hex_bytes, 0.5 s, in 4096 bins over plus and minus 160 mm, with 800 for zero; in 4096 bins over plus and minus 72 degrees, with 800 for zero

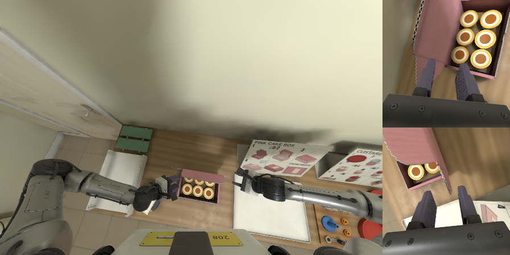R 231 684 -9, -47 87 18, 36 0 93, 38. L -80 707 -24, 67 67 33, -4 47 -88, 35. Base. Head 0 69. Camera 932, 0 93 36, 100 0 0

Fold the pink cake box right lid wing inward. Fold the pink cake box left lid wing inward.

8008008008008008009966AF4F475C61E6D95F19FB800800800800800
